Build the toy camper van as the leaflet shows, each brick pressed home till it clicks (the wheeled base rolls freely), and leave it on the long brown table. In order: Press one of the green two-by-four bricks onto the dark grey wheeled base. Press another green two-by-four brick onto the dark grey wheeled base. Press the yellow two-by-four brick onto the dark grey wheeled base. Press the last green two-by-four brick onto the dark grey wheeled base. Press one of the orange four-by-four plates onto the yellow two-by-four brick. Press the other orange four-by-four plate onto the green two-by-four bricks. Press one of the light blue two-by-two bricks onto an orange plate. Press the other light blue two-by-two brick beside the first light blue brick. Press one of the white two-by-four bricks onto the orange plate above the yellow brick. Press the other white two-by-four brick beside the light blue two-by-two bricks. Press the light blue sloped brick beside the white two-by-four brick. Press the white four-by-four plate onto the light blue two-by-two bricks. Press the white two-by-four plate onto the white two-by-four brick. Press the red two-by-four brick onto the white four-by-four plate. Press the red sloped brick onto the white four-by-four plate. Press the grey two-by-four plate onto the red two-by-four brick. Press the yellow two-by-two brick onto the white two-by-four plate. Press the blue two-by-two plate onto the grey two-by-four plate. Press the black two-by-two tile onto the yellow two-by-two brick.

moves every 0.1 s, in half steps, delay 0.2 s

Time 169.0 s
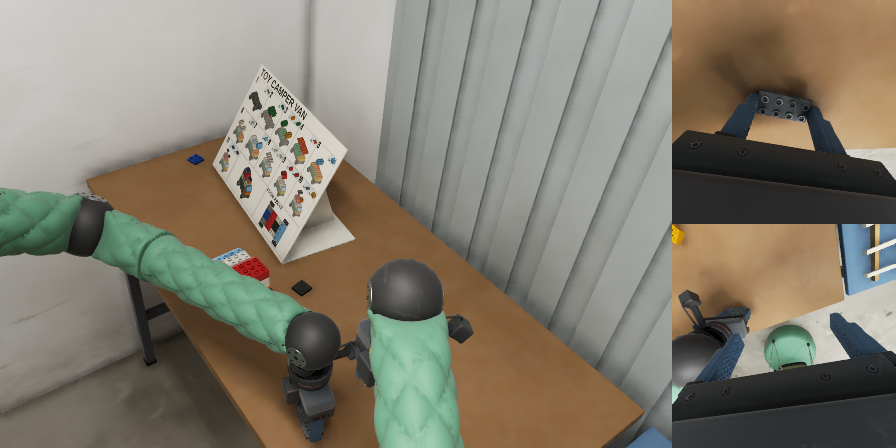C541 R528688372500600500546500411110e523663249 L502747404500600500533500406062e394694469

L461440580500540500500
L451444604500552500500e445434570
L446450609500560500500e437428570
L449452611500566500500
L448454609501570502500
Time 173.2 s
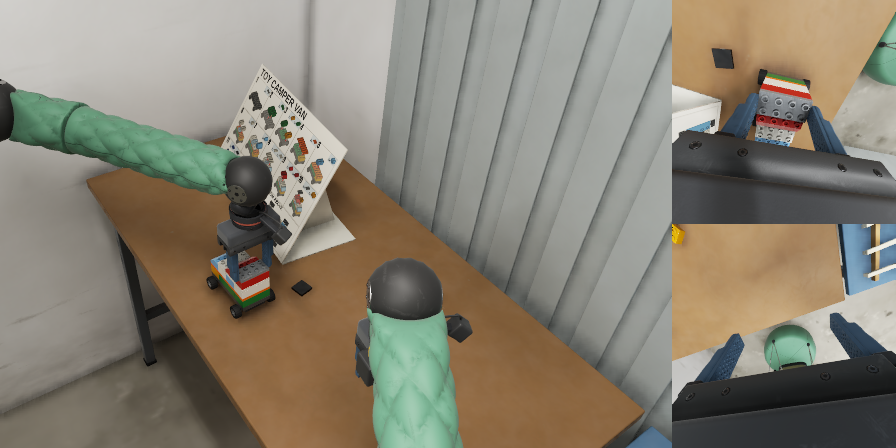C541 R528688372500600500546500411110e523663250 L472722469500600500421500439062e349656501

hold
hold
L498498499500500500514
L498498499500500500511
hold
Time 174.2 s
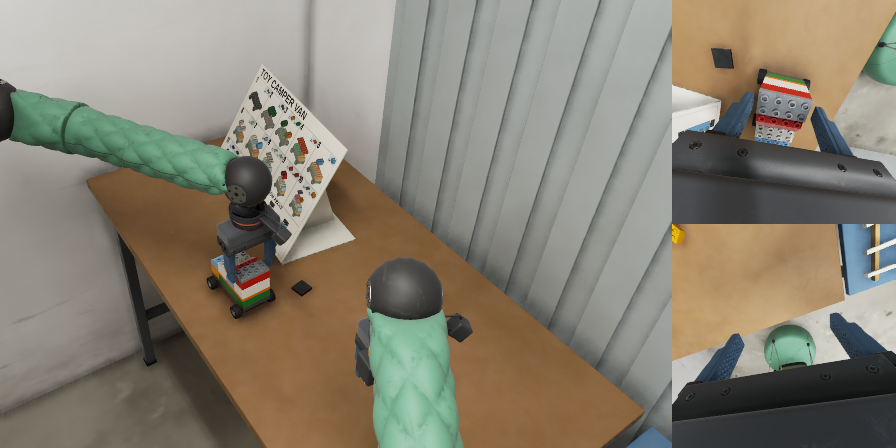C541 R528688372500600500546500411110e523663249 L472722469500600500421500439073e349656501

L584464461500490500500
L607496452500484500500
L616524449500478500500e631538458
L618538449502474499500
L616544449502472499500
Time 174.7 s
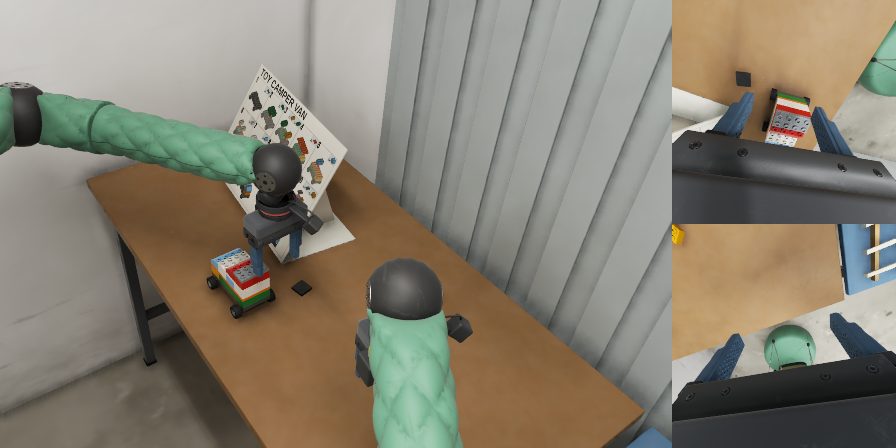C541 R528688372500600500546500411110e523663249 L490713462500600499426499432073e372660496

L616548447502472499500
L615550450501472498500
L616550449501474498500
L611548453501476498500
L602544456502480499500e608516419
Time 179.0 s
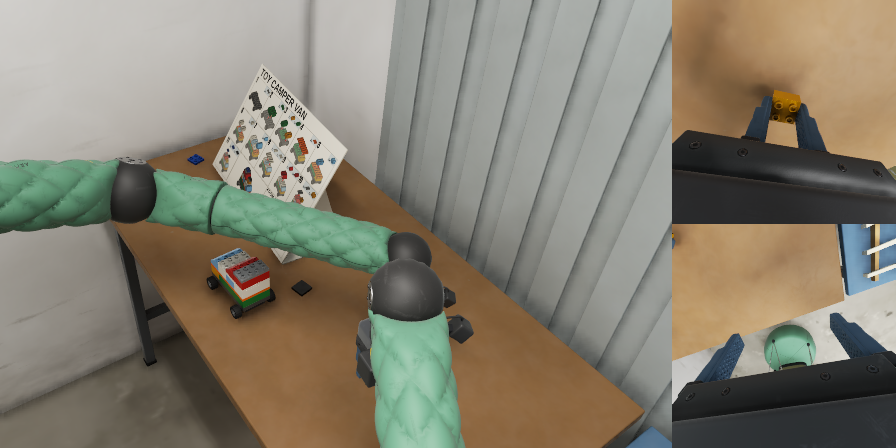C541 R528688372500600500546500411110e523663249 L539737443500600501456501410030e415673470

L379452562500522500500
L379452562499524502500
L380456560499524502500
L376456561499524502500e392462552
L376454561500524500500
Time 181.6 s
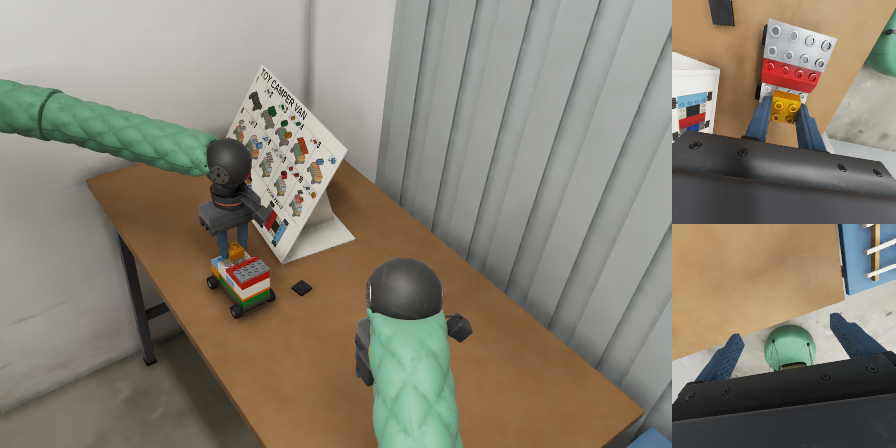C541 R528688372500600500546500411110e523663249 L461722482500600500421500439030e337652503

L501512496e518506499
L501506498
L499504496
L499502498
L501500498
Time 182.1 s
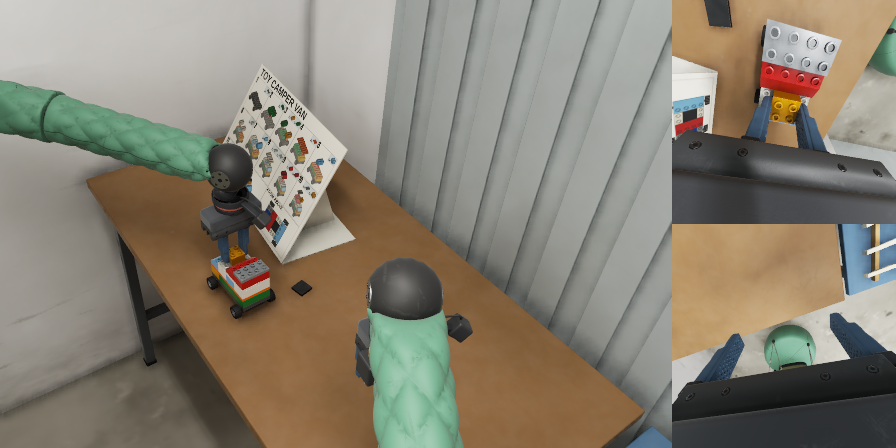C541 R528688372500600500546500411110e523663249 L462725482500600499420499439030e338652503

L504502499
L502508499
L499514498502500499500
L498516499
L499510498
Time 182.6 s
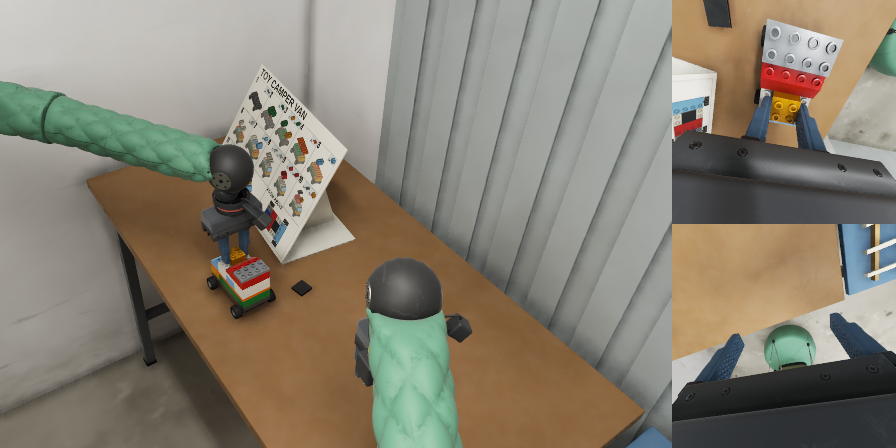C541 R528688372500600500546500411110e523663249 L462726482500600499421499439030e338653502

L499504498
L499500498
hold
hold
hold
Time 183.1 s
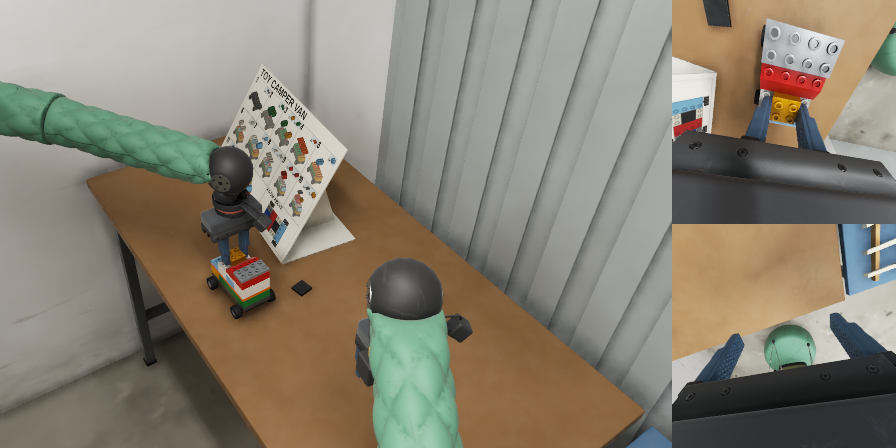C541 R528688372500600500546500411110e523663250 L462726482500600500421500439030e338653502

L499496496
hold
hold
hold
L499496498500500500514
L499496498500500500511
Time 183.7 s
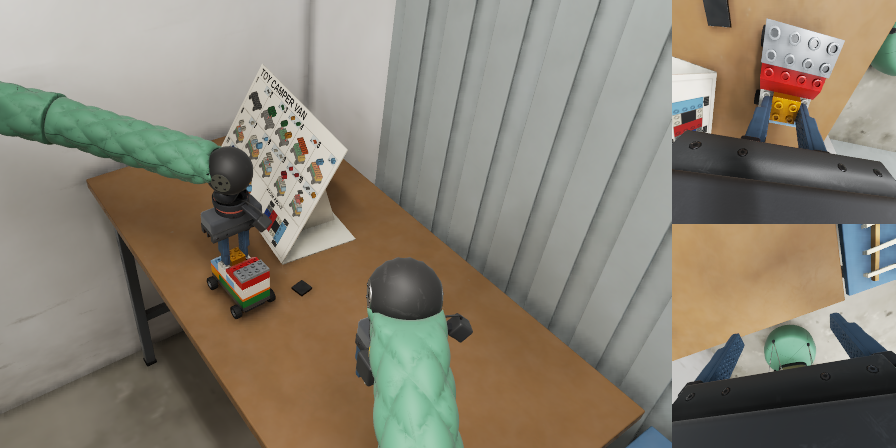C541 R528688372500600500546500411110e523663249 L462726482500600500421500439030e338653502

hold
hold
L498486499
L498458501500500500504
L495430510
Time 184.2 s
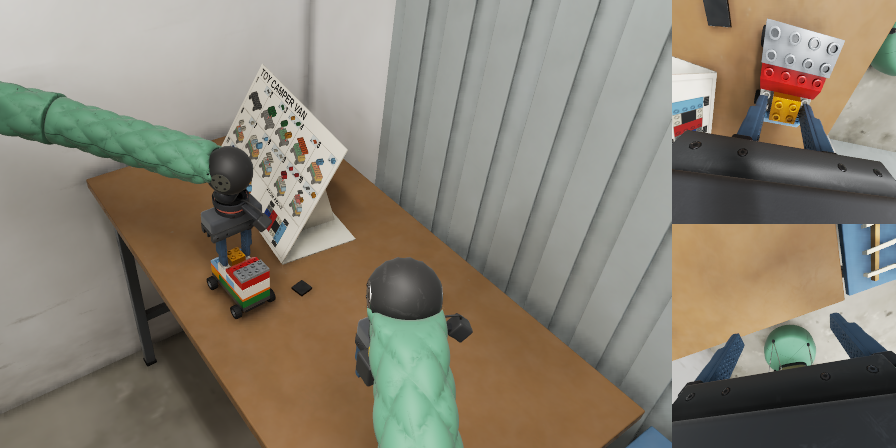C541 R528688372500600500546500411110e523663249 L462726482500600500421500439041e338653503

L491410526
L481412549500496500500
L473430572500484500500
L463454596500472500500
L460480612500460500500
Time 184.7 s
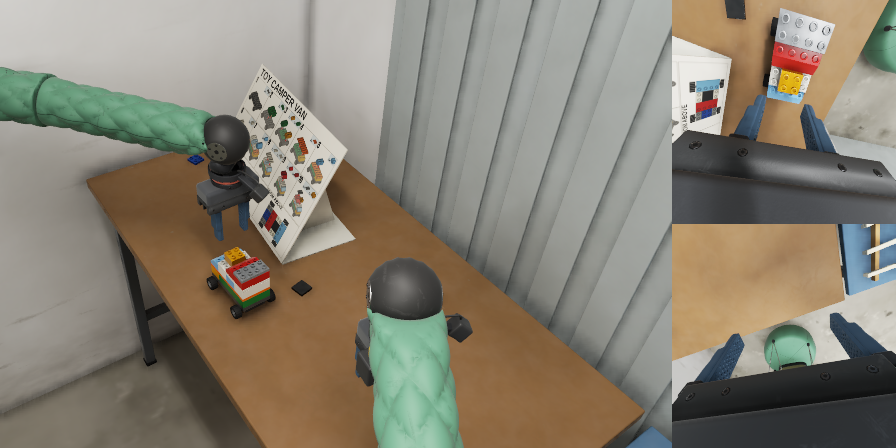C541 R528688372500600500546500411110e523663249 L459708490500600500422500438045e332645504

L455496626500450500500e473482502
L455514624500444500500
L456524621500440500500
L456532619501436502500
L454536622502434501500
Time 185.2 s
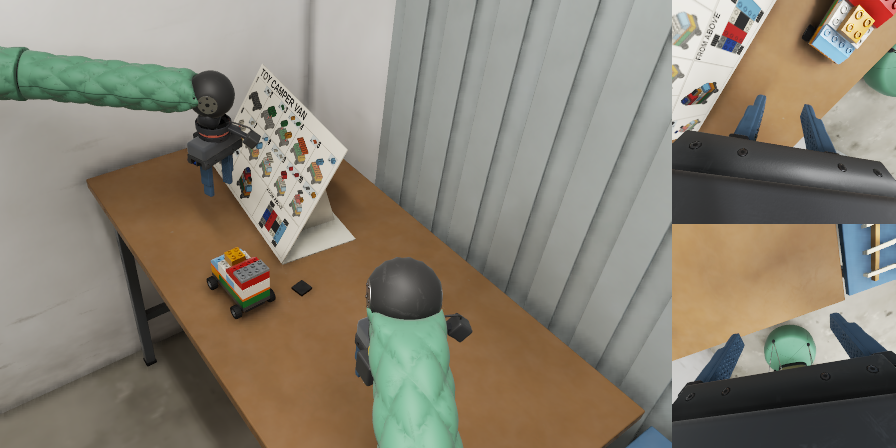C541 R528688372500600500546500411110e523663249 L449707519500600499452499412045e322640504

L458540619502432499500
L457542617502432499500e516514499
L458542619502430499500
L458542619502432499500
L459542616502436499500
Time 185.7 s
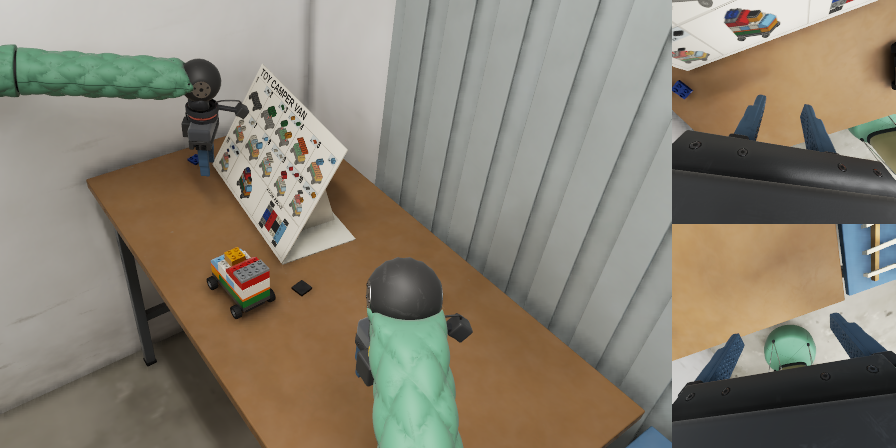C541 R528688372500600500546500411110e523663249 L438717547500600499504499400045e320641504

L458542619502438501500
L457542617502442501500
L460540612502448499500e574536497
L462538605502454499500e584532496
L469534586502466499500
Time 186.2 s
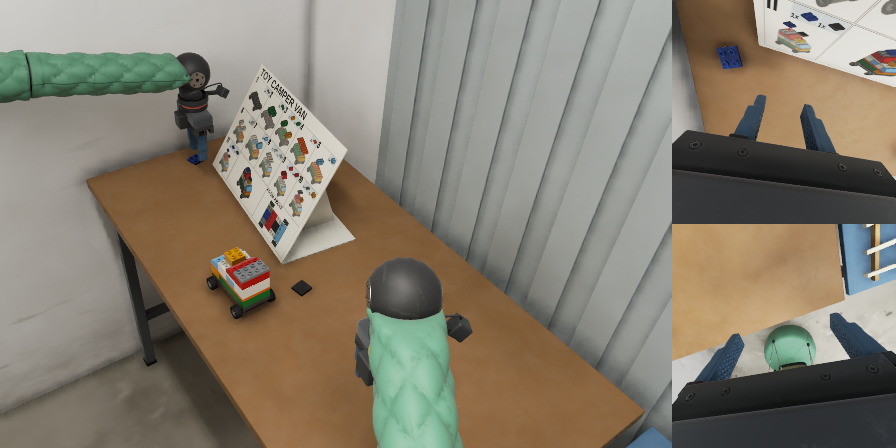C541 R528688372500600500546500411110e523663249 L427728578500600499557499418045e327646504

L481532556502478501500
L489526528502488501500
L498514507
hold
hold
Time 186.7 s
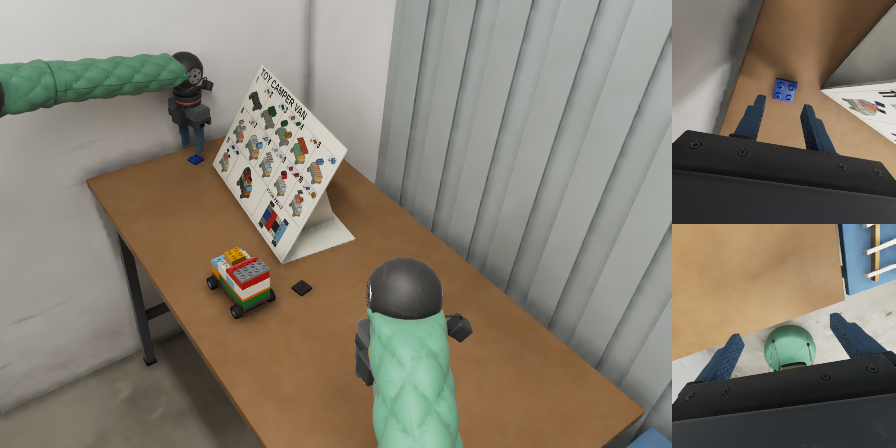C541 R528688372500600500546500411110e523663249 L420738598500600499578499437045e340651503

L499494496502500499500
hold
L499496498
L499502498
L501516498
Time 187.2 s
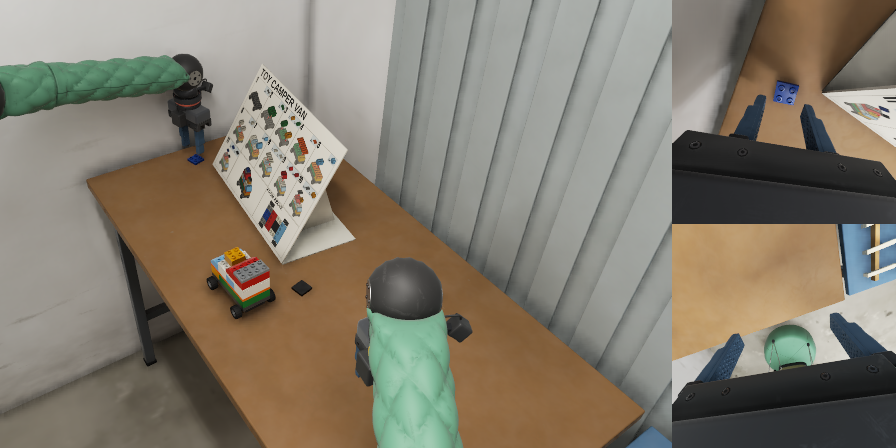C541 R528688372500600500546500411110e523663249 L420739598500600500578500437045e340652503

L503528497
L503534497
L501530498
L499518498
L499508496
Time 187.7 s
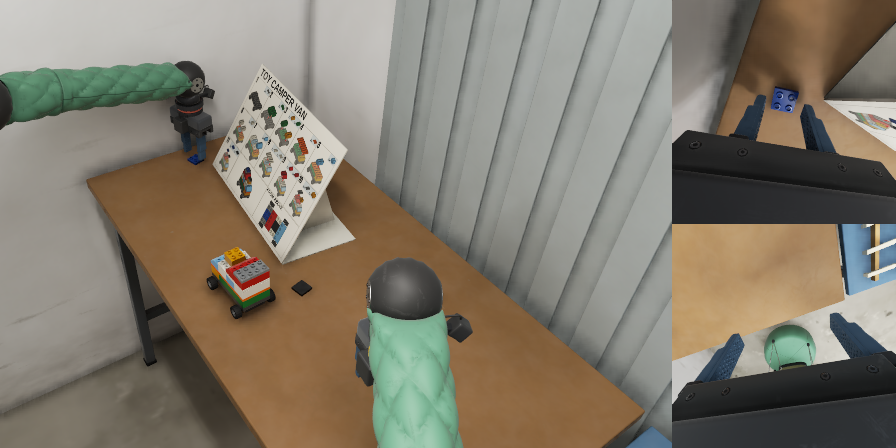C541 R528688372500600500546500411110e523663249 L421746598500600500578500437045e345656502

hold
hold
L499496496500500500460
L499496496500500500460
L499496496500500500460
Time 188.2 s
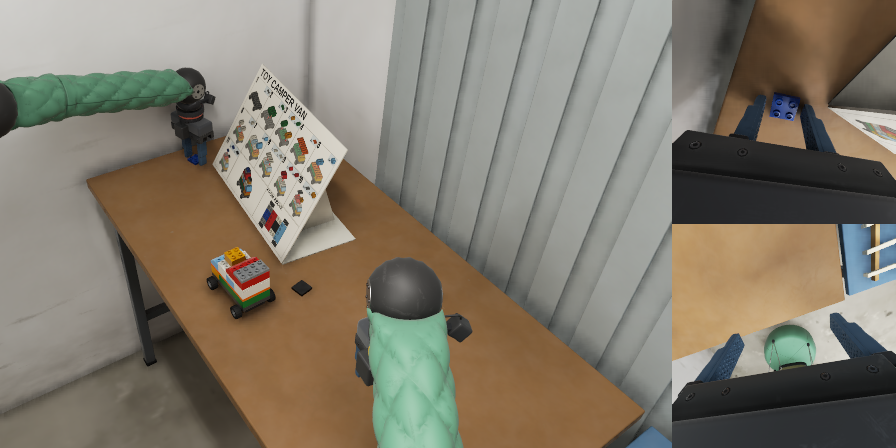C541 R528688372500600500546500411110e523663249 L421748598500600500578500437045e345656501

L499494496500500500460
L499494496500500500490
L499494496502500499490
L497496497502500499490
hold
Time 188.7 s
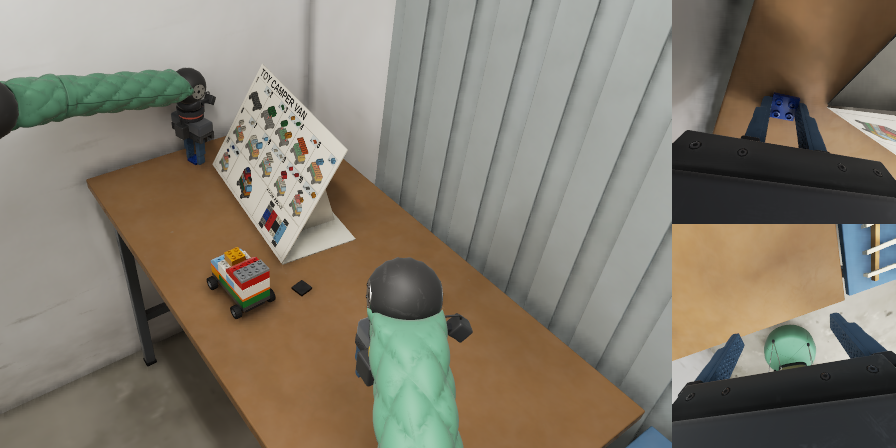C541 R528688372500600500546500411110e523663249 L421748598500600499578500437030e346656501

hold
hold
hold
L504468486
L510444470500502500500
L523436435e465476508
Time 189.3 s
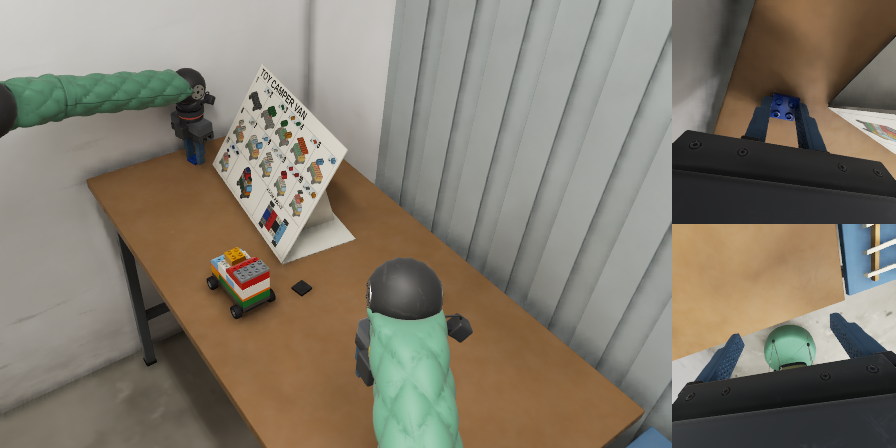C541 R528688372500600500546500411110e523663249 L421747597500600500578500437030e344656502

L535450398499504498500e456482507
L543458377498506499500e461484503
L546464372498506501500
L548468373498506501500
L550470371498506501500
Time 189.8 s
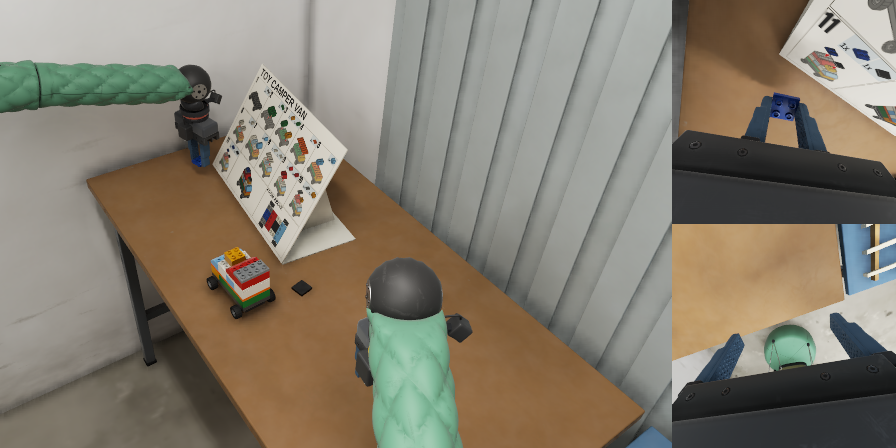C541 R528688372500600500546500411110e523663249 L429736577500600500576500434030e330649503

L547470374498508499500
L548468371498508499500e509500502
L547468370498508501500
L548466371500508500500
L548468371500508500500
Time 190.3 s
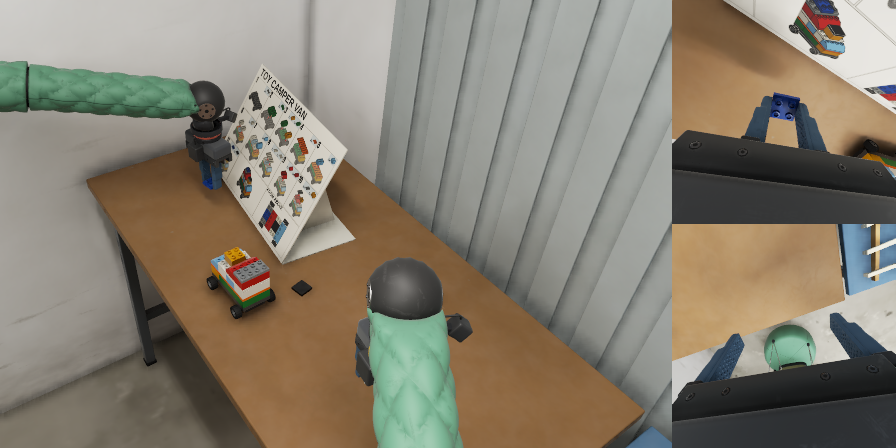C541 R528688372500600500546500411110e523663249 L443728542500600500571500430030e324646503

L548468373498508501500
L549468369498508501500
L549468369498508501500e549520498
L547468370500506500500e554518499
L548466371500506500500
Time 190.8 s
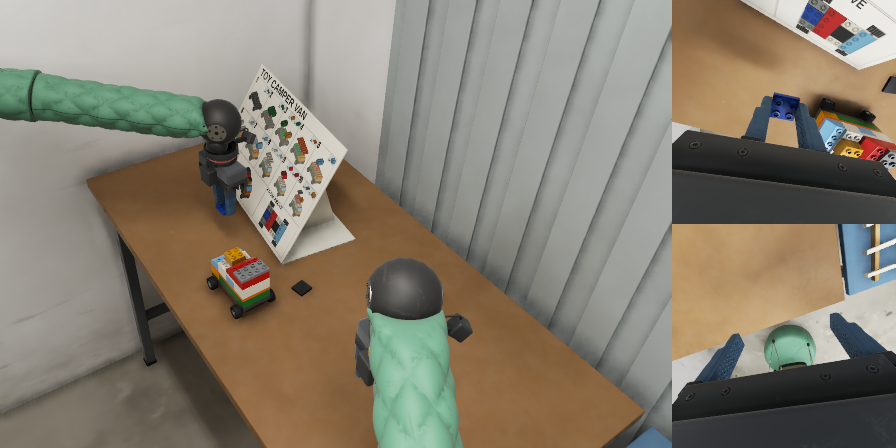C541 R528688372500600500546500411110e523663249 L455721510500600500566500425030e330649503

L546470372500506500500
L545470376498506501500
L542476386498506501500
L537488400
L525508428500502500500e551524489
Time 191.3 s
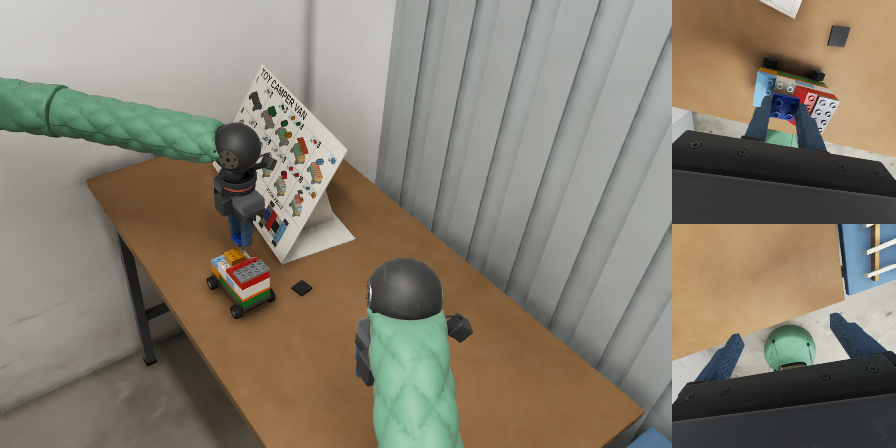C541 R528688372500600500546500411110e523663249 L467715482500600500562500422030e340653503

L513526459
L502522487
L498512494
L499500498499500498500
hold
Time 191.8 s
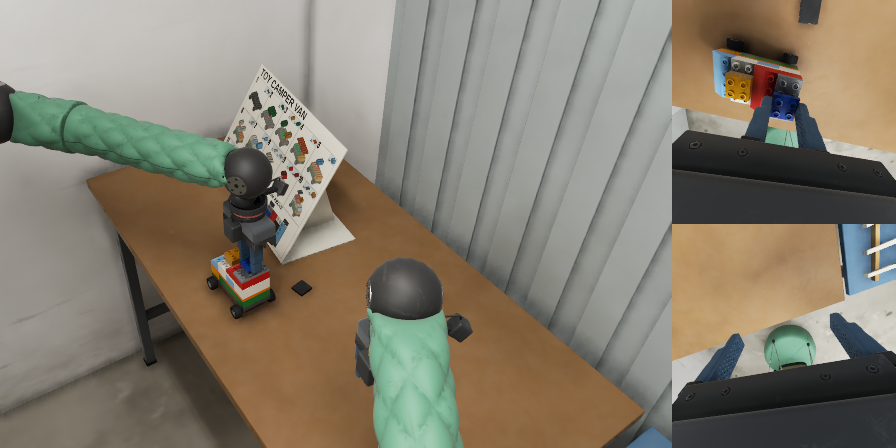C541 R528688372500600500546500411110e523663249 L471718469500600500561500421030e349658501

hold
hold
L499500496
L499502496
L499502496
L499502498
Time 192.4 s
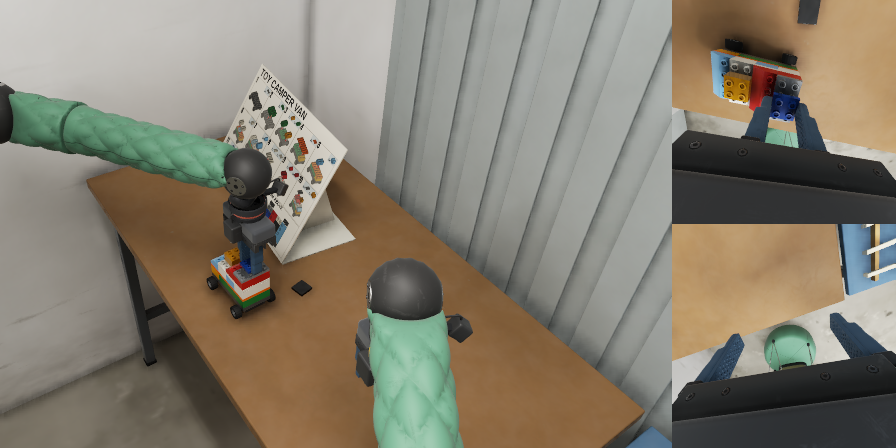C541 R528688372500600500546500411110e523663249 L472719469500600499561499421030e349658501

L499504498
L499504498
L502502499
L502502499
L502508499
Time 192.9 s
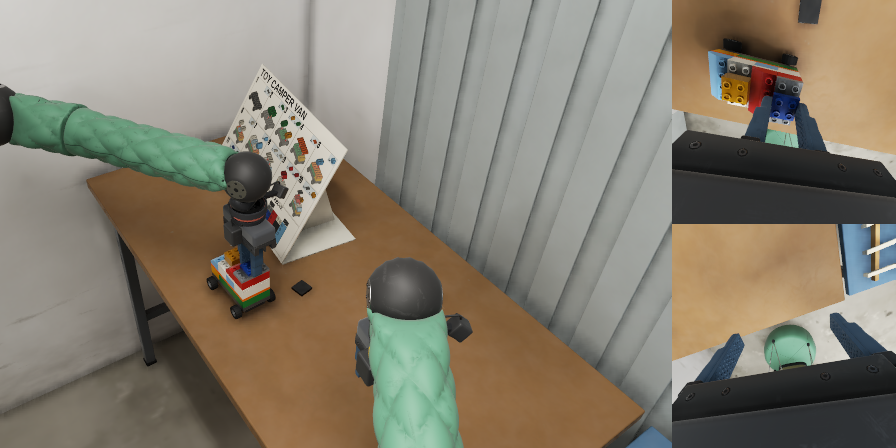C541 R528688372500600500546500411110e523663249 L472720469500600500561499421030e349658500

L499516498
hold
hold
L498504499
L498500499
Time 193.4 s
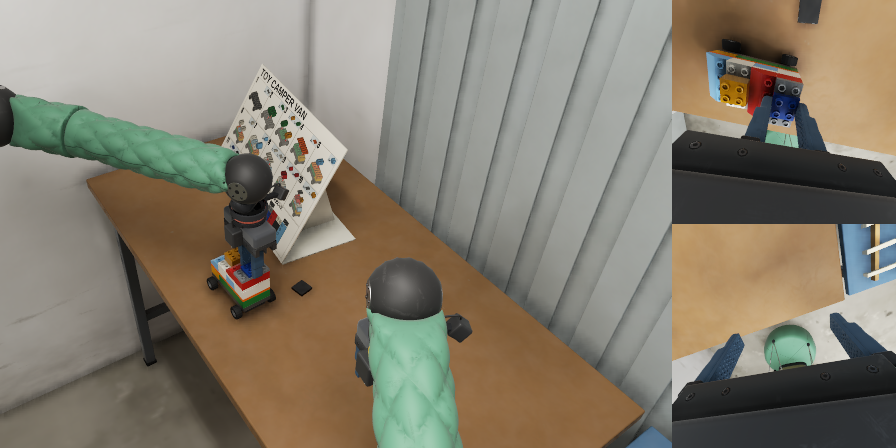C541 R528688372500600500546500411110e523663250 L472721469500600499561499421030e349659500

hold
hold
hold
L499496496
hold
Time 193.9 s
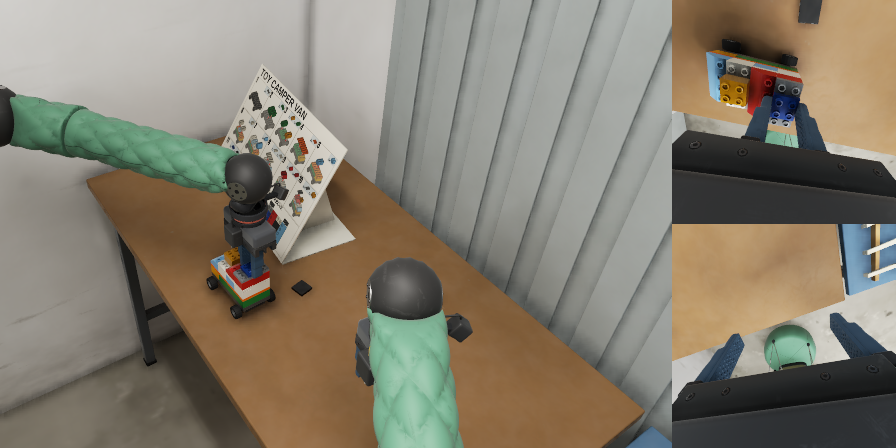C541 R528688372500600500546500411110e523663250 L472721469500600499561499421030e349659500

hold
hold
L498496499500500500515
L498496499500500500511
hold
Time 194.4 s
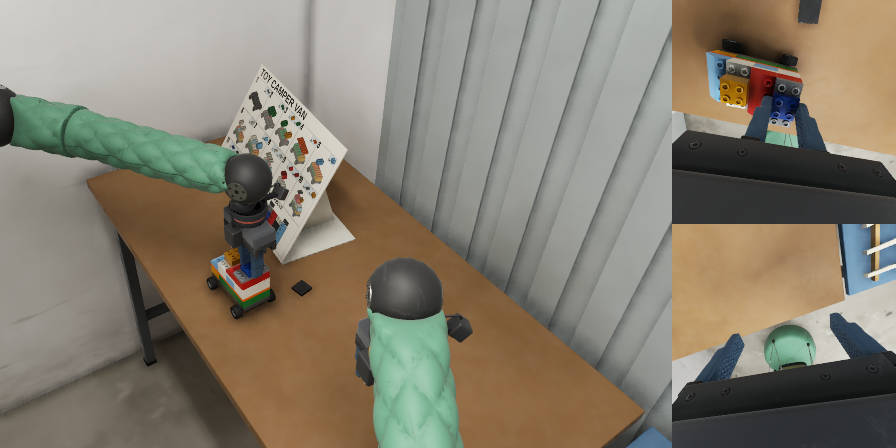C541 R528688372500600500546500411110e523663249 L472721469500600499561499421030e349659500

hold
L501492498
L501472498
L504452501502500499504
L517448508
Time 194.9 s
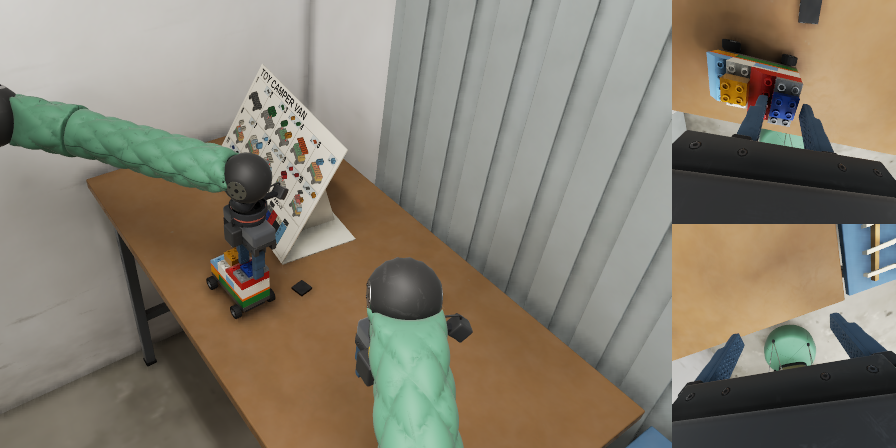C541 R528688372500600500546500411110e523663249 L472719469500600499561499421041e349658500

L532464516500498500500
L549502525500494500500
L560540533500490500500
L566570535500486500500
L567582537500484500500
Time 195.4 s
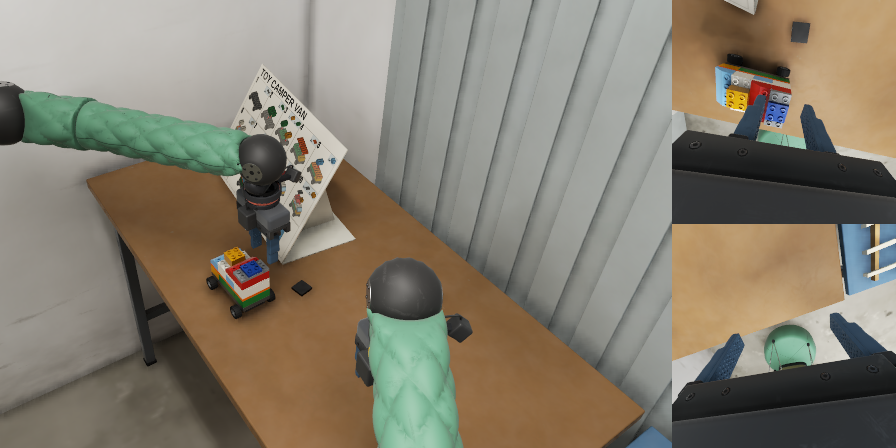C541 R528688372500600500546500411110e523663249 L481716474500600500564499423045e357659499

L559580531502484499500e567536472
L547570526502488499500
L532554516502492499500
L517542508
L507524502
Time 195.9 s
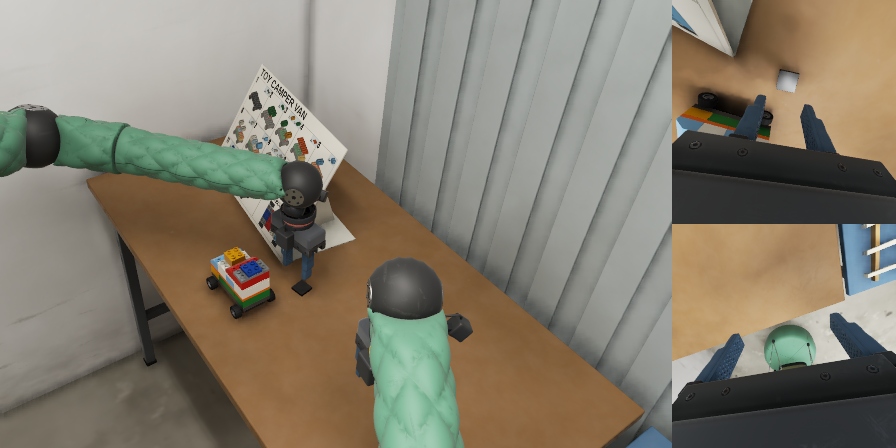C541 R528688372500600500546500411110e523663249 L494734482499600499572500431045e368666495

hold
hold
hold
L499512498
L500528500500498500500
L500536500
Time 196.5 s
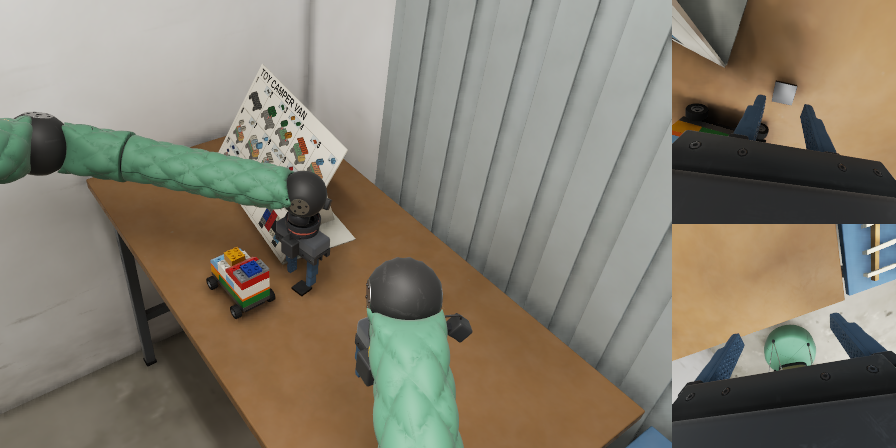C541 R528688372500600500546500411110e523663249 L496739483500600500573500431045e370669493

L500532500
L499524498
L499514498
L499504498
hold
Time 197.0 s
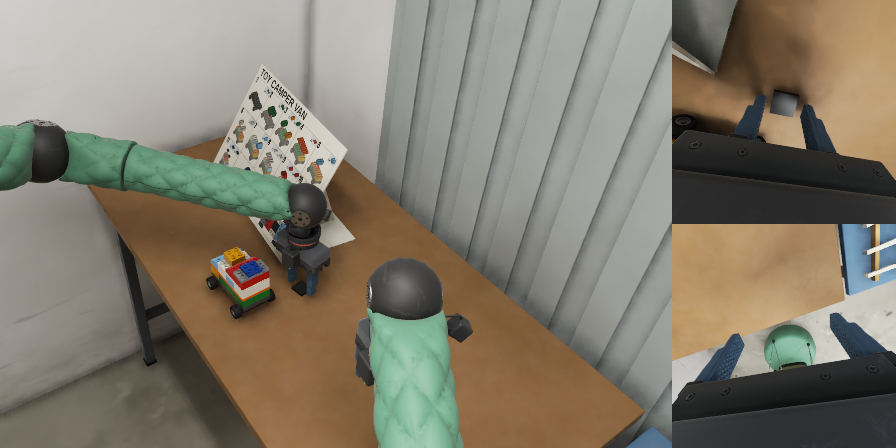C541 R528688372500600500546500411110e523663249 L496747483500600499573500432045e371672492

L497498497500500500460
L499496498500500500460
L499496498502500499460
L499496498502500499467
hold
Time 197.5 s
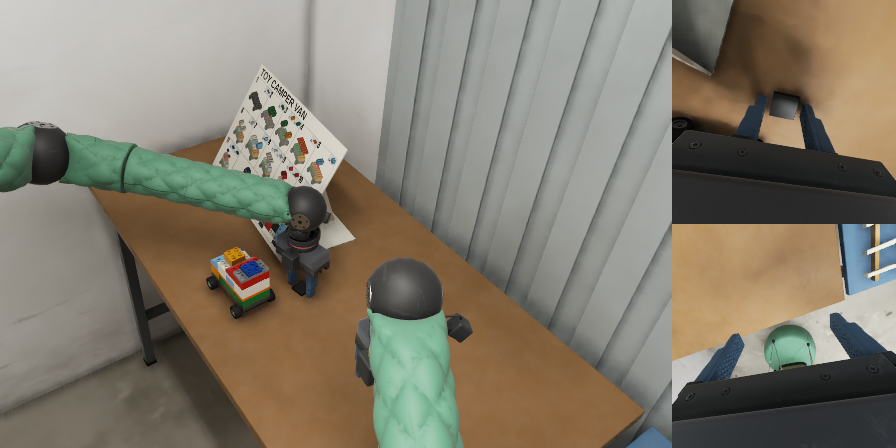C541 R528688372500600500546500411110e523663249 L496748483500600499573500432033e371672491

hold
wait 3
L498466499
L495434497e503478510
L485400498499502498500e495464518
L472384496500504500500e484456523
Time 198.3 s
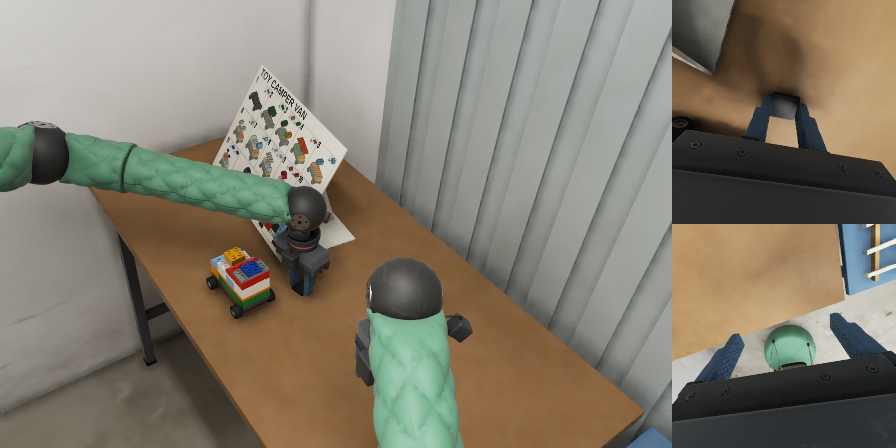C541 R528688372500600500546500411110e523663249 L496747483500600500573500432030e371672492

L447384497498508501500
L425396493498514501500
L400420494498516501500
L388444493501516502500
L390476495501514502500
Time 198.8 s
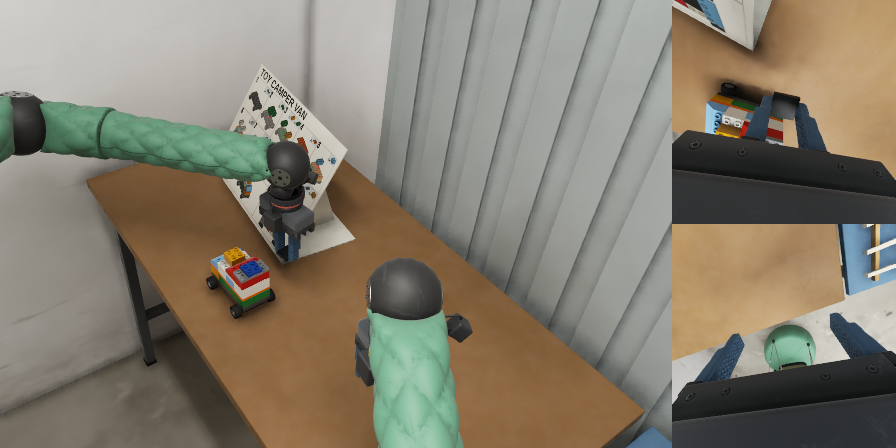C541 R528688372500600500546500411110e523663249 L484718483501600500568499427030e355658500

L410504493499510502500
L442528494499506502500
L474536495
L493526496
hold
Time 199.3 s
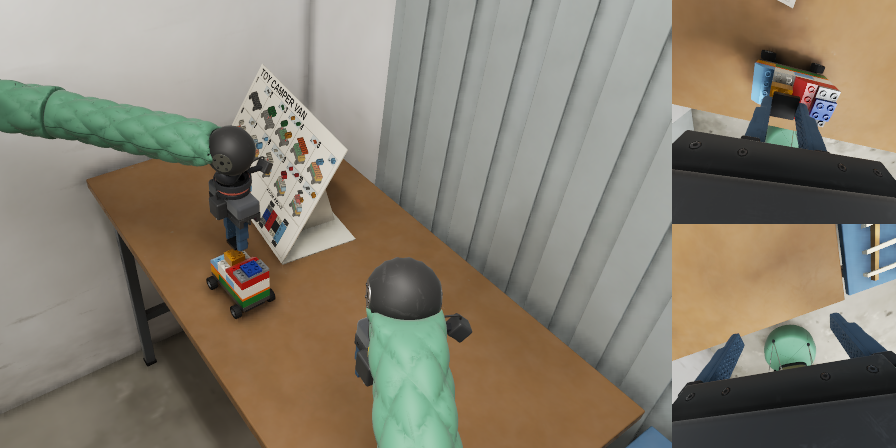C541 R528688372500600500546500411110e523663249 L463716482500600500562500421030e338653502

hold
L497496497
hold
hold
L498500499
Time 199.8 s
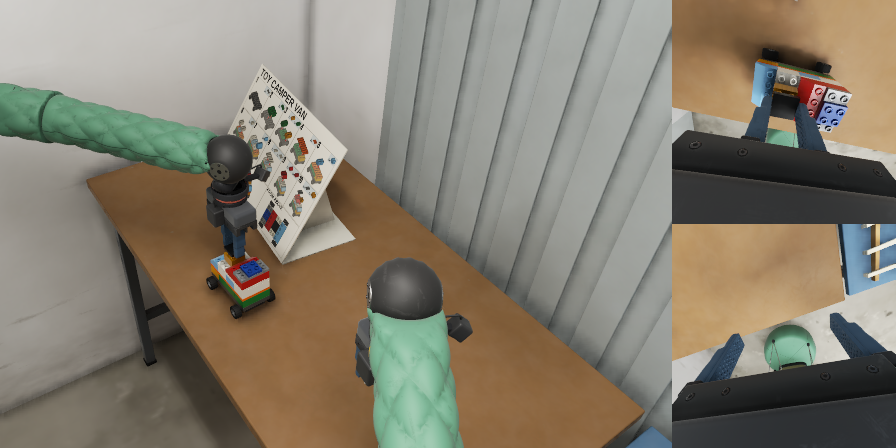C541 R528688372500600500546500411110e523663249 L462720482500600500561500421030e337654502

L498502499
L498502499
L499502498
L499504498
L499506498e510504499
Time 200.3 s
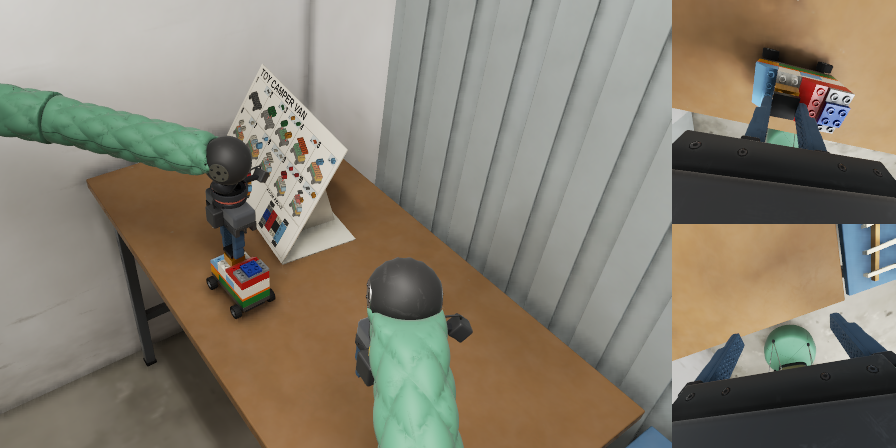C541 R528688372500600500546500411110e523663249 L461721482500600500561500421030e337654502

L502504499
L502502499
L500508500
L498516499
hold
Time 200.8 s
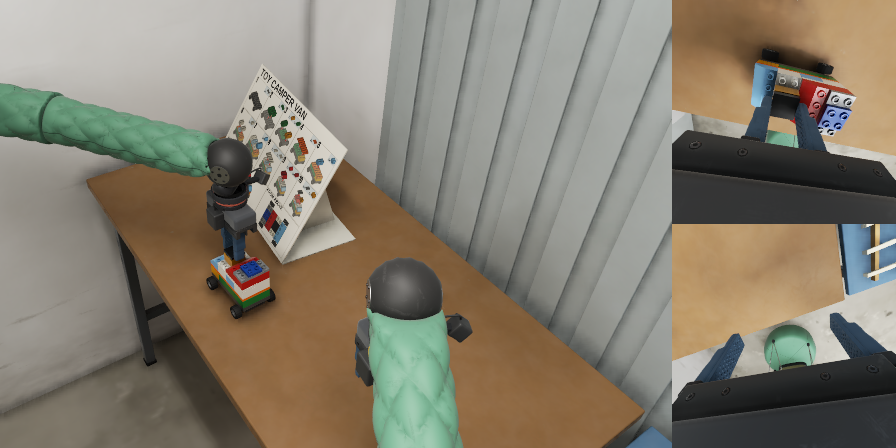C541 R528688372500600500546500411110e523663249 L462722482500600500561500421030e337654502

hold
L498506499
L498500499
hold
hold
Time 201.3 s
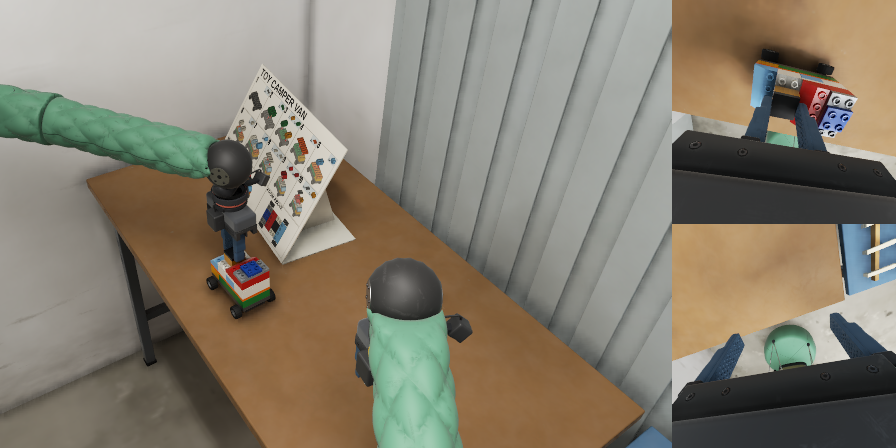C541 R528688372500600500546500411110e523663250 L462723482500600500561500421030e337654502

hold
hold
L499496496
hold
hold
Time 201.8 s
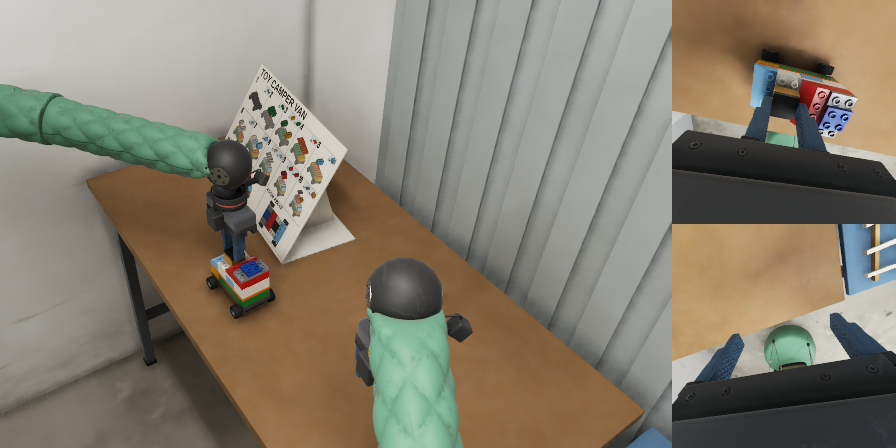C541 R528688372500600500546500411110e523663249 L462723482500600500561500421030e337654502

hold
L498496499500500500514
L498496499500500500511
hold
hold
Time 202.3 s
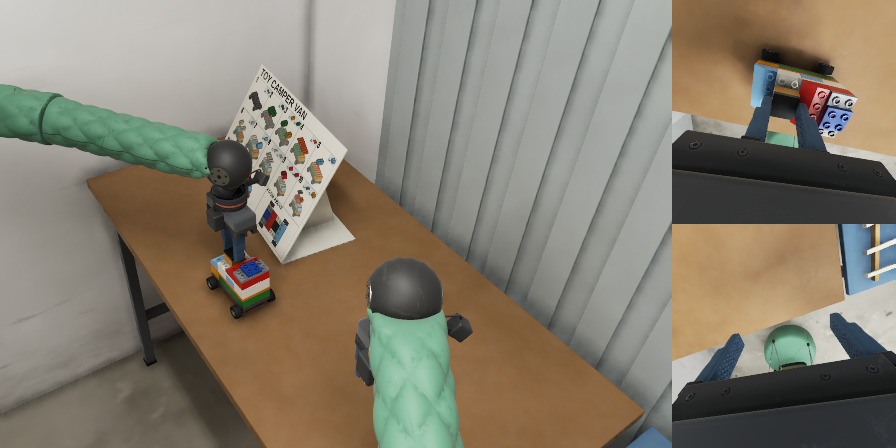C541 R528688372500600500546500411110e523663249 L462723482500600500561500421036e337654502

L499490498
L495468497
L485444500500500500513
L464420504
L444410508
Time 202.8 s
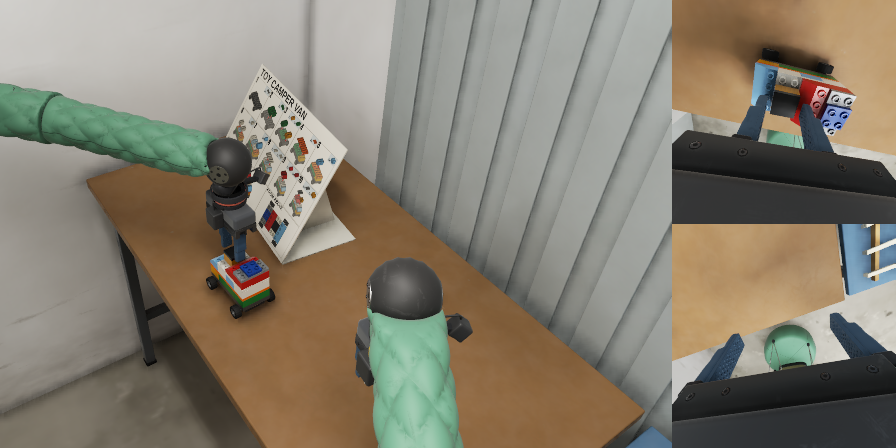C541 R528688372500600500546500411110e523663249 L461719482500600500561500421041e335652503

L430406510
L429414508500500500500
L436424508
L448442507
L466472504
